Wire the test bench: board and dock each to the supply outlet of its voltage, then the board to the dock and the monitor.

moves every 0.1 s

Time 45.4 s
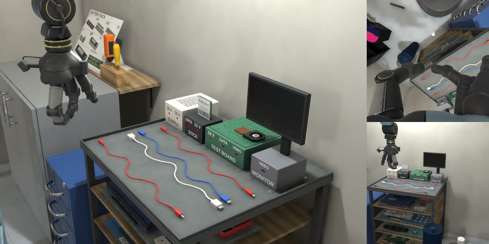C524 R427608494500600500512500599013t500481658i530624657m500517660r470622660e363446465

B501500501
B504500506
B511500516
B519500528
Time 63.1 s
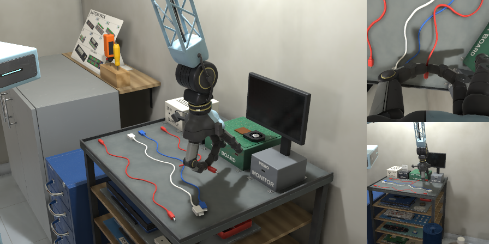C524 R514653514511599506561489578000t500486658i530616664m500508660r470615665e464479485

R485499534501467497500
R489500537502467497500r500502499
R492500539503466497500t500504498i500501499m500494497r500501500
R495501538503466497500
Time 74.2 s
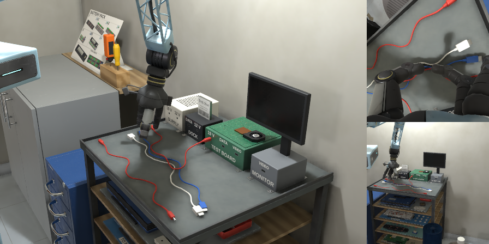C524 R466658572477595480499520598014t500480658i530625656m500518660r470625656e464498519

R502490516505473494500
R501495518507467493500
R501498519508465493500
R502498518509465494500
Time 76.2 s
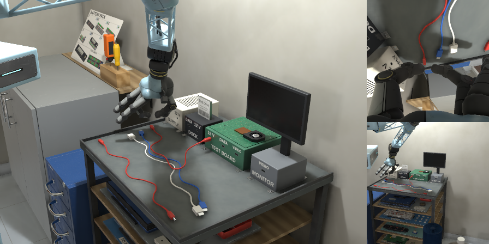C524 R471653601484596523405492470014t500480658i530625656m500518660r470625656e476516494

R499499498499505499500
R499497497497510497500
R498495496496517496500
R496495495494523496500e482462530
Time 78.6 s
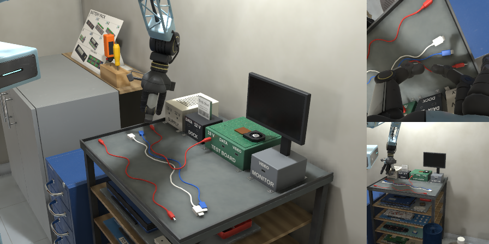C524 R469652588479596479494520598014t500480658i530625656m500518660r470625656e461500528

R500497510505471493500
R500497511507466492500
R500497511508464492500
R501498511509464493500
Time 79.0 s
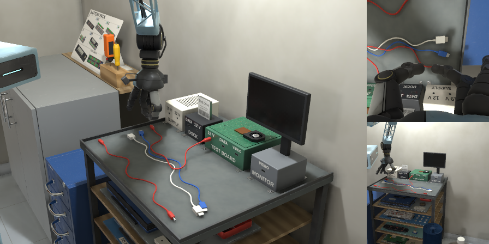C524 R469651593499599484450513586014t500480658i530625656m500518660r470625656e456494531

R501499512510465494500
R501500511511465496500e502491488
R502499511512464497500e508495481
R503500510512464499500e514502475
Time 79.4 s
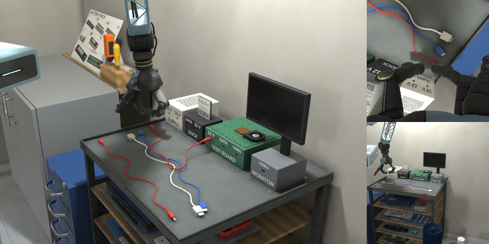C524 R470651598509600500417508555014t500480658i530625656m500518660r470625656e457490526

R503502510511466500500e520511469
R503504509511469501500
R504505508510472502500
R504505507508477503500
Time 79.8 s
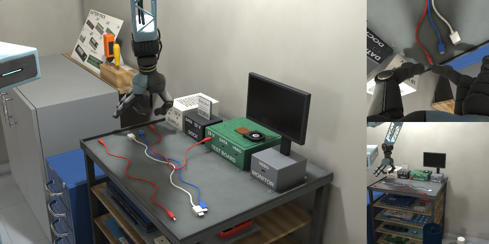C524 R471652604502598521400501504014t500480658i530625656m500518660r470625656e466498512

R503504506506483503500
R502502503503490502500
hold
R499500500501499500500
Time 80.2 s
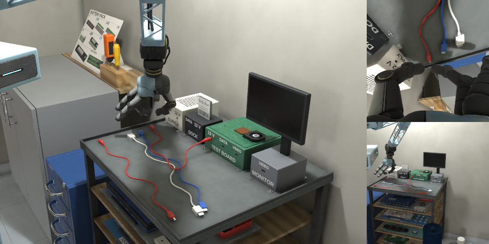C524 R472653605495597525401499486014t500480658i530625656m500518660r470625656e472506504

hold
hold
R500499498499504500500
R499498497498509499500
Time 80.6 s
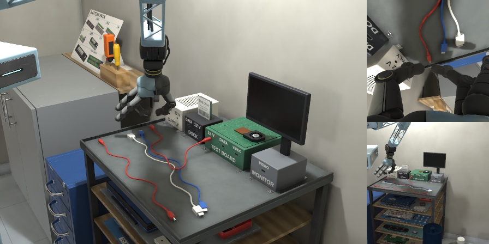C524 R472653605495596526401499487014t500480658i530625656m500518660r470625656e472505505

R497497495495516498500
R496495493493522497500
R497495492491527497500
R497496490490532498500e475478536
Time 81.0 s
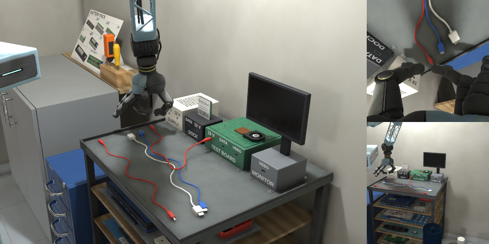C524 R471652602506598516402502519014t500480658i530625656m500518660r470625656e462493518

R497497489489535499500
R497498488488536501500
R497499489488536502500
R498500488488535504500
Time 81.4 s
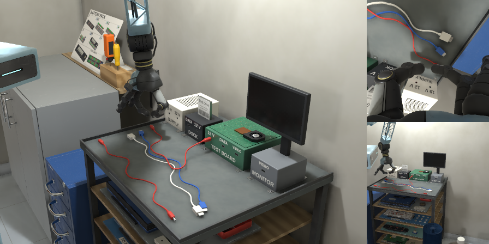C524 R470651597508600496425509566014t500480658i530625656m500518660r470625656e455490529

R498500488489535506500
R499501488490536507500
R499502488491536507500
R499503487493534508500
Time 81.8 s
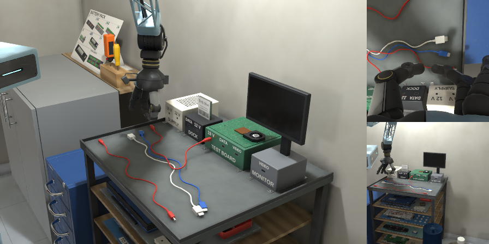C524 R469651591492598481468516594014t500480658i530625656m500518660r470625656e457496531

R500502488495530508500e515517486
R500501491496522507500
R500501494498514504500
R499501498499506502500
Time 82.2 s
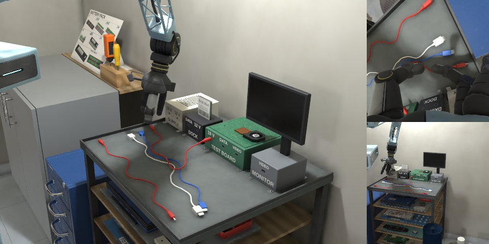C524 R469652588477595480499520598014t500480658i530625656m500518660r470625656e462500526

R500500499
hold
hold
R500504492
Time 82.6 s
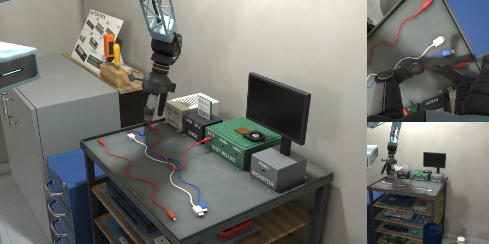C524 R468652587475595480502521598014t500480658i530625656m500518660r470625656e462501526

R500509483
R501515477
R501518477
R499517484
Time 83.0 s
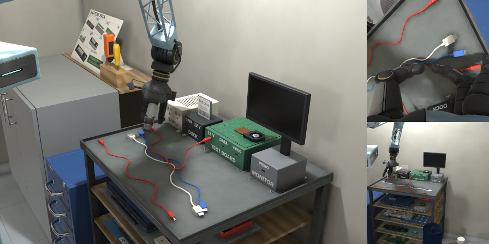C524 R469658579475595480502521598014t500480658i530625656m500518660r470625656e464502523

R496514492
R490507493
R487499491
R491488495501497499500
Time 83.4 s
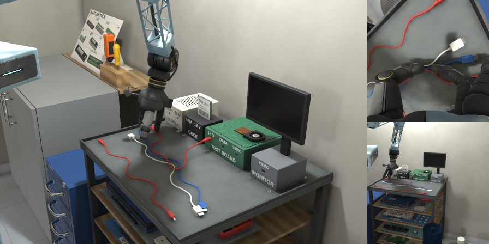C524 R465661575475595480501521598014t500480658i530625656m500518660r470625656e464502522

R498481501502493498500
R500484509503483496500
R501490514504473494500
R500495517505468494500
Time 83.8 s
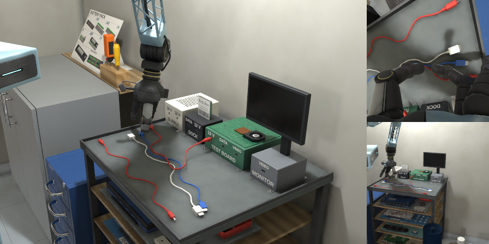C524 R465656577483597480484517597014t500480658i530625656m500518660r470625656e460495525

R501497517507466494500
R501499516509465494500e493490504
R501498517510465495500e496491499
R501498516510465496500e500493494
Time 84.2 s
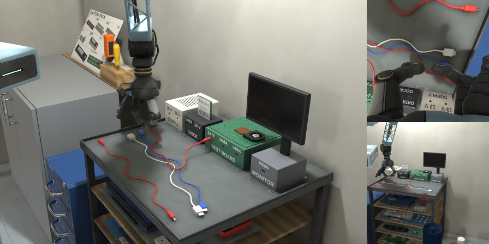C524 R466655586502599489434509574014t500480658i530625656m500518660r470625656e457491527

R502498516510466497500
R503499515510466499500
R503499515510466501500
R504499515510468502500
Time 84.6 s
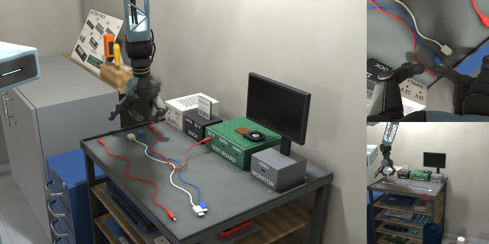C524 R467654592505600504408503538014t500480658i530625656m500518660r470625656e461492520

R504498515510469503500
R504499513508471504500
R504500512507473504500
R504500512507475504500
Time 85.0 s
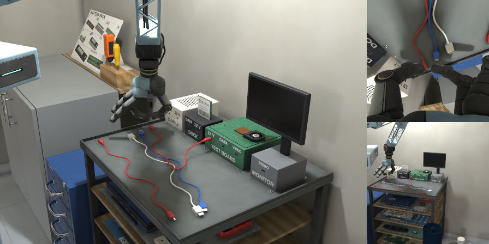C524 R468653600494598518401496488014t500480658i530625656m500518660r470625656e471504505

R503499511506479504500
R502499509505483504500
R501500505503490503500
hold
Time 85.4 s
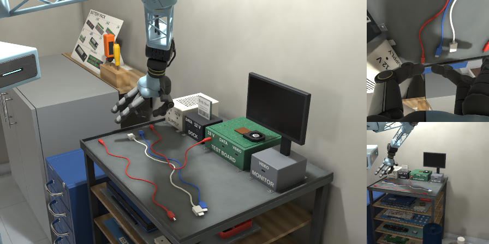C524 R469653603484596521407492464014t500480658i530625656m500518660r470625656e476516497

hold
hold
hold
R499499498499505499500
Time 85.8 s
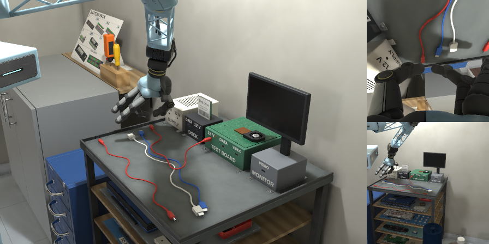C524 R469653604483596522407492463014t500480658i530625656m500518660r470625656e476516497

R498498497498511497500
R498495496496518496500e488469520
R498495494494523495500e482462528
R498495493493527495500
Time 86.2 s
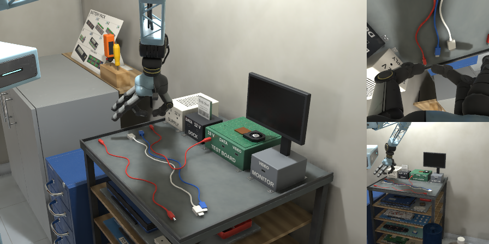C524 R469652602492598520402495483014t500480658i530625656m500518660r470625657e471504505

R497495493492528496500
R498496493491530496500
R499498492491532497500
R498499492490534498500
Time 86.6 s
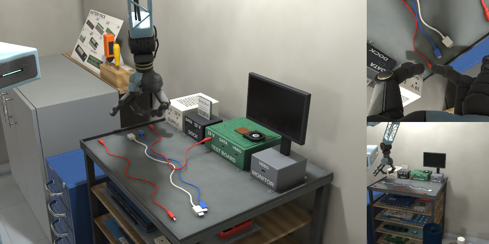C524 R469651598504599509404502527014t500480658i530625656m500518660r470625657e460491521

R499499491489535500500
R499499492489535501500
R499500491489535503500e497508513
R499501491490535504500e502513508
